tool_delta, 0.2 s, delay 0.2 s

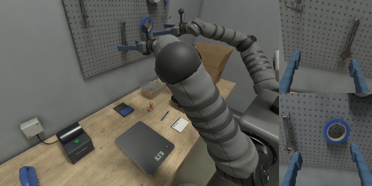R 145 138 987, -72 14 68, 63 -26 73, 124. L -63 191 779, -72 14 68, 68 -2 73, 124. Camera 1612, 0 56 83, 100 0 0

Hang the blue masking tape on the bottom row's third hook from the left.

done
